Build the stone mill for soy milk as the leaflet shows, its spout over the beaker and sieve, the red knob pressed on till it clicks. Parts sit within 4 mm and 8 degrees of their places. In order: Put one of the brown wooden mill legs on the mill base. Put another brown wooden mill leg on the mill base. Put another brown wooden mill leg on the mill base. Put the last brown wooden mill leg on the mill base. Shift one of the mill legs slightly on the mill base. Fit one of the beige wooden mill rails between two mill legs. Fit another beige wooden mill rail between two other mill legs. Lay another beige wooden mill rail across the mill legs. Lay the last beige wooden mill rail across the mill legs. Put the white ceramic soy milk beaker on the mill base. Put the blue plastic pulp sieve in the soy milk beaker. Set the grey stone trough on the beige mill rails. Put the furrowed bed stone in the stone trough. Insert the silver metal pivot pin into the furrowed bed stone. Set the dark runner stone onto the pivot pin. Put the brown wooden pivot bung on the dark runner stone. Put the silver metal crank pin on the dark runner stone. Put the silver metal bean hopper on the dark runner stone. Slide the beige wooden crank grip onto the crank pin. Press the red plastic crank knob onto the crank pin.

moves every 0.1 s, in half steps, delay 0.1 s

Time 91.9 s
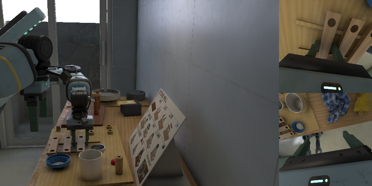C514 R427572441500600500512500401110e396552380 L438635538499600500402499480044e412569610

L500500500500500500460
L500500500500500500460
L500500500500500500462
hold
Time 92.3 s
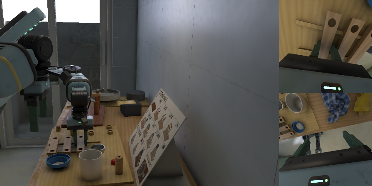C514 R427572441500600500512500401110e396552380 L438635538500600500402500480031e412569610

hold
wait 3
L500488500
L499472502
L499448510501496498500
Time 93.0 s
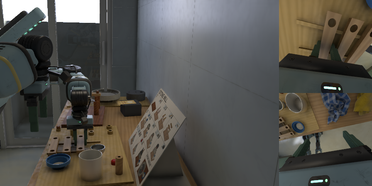C514 R427572441500600500512500401110e396552380 L438633538499600500402499480031e412569610

L498430520500492500500
L496416534500486500500
L492412548502482501500e473448540
L491412558502478501500
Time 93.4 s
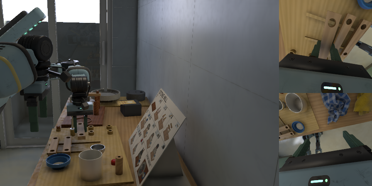C514 R427572441500600500512500401110e396552380 L437618544500600500404500472031e410562614

L491418566499476502500
L488440576499472502500
L487460584500466500500
L487482592502464501500
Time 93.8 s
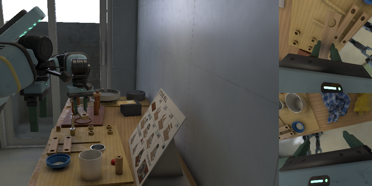C514 R427572441500600500512500401110e395551380 L434602559500600499411499454031e401554626

L486494596500464500500e435502562
L486498594499462502500e432500559
L487496590499462502500
L488496588500464500500
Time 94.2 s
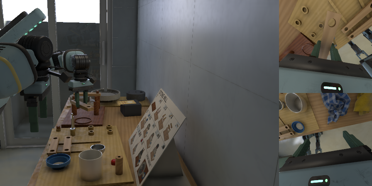C514 R427572441500600500512500401110e396552380 L431600579499600499428499431031e387554639

L487500590502464501500
L487498592502464501500
L487498592500464500500
L487498590500462500500
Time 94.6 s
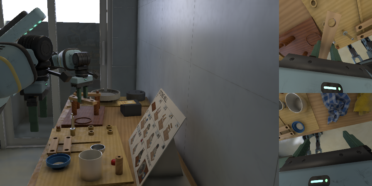C514 R427572441500600500512500401110e396552380 L428600599499600499449499414031e373557649

L487498592500462500500
L486498594500464500500
L487498592500464500500
L489498584500464500500
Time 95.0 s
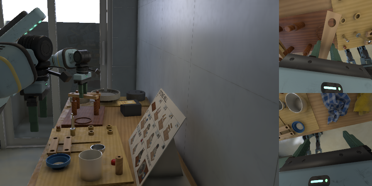C514 R427572441500600500512500401110e396552380 L425600620500600498475498403031e360560654

L490498576500464500500
L490498576502468501500
L489500578502474501500
L492502562500480500500
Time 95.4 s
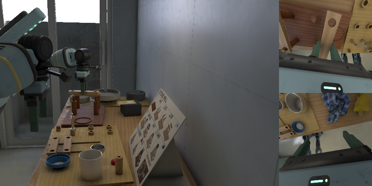C514 R427572441500600500512500401110e396552380 L422600637500600498499498400031e351562656

L496506543500486500500
L497514522500492500500
L500518508
L499514502
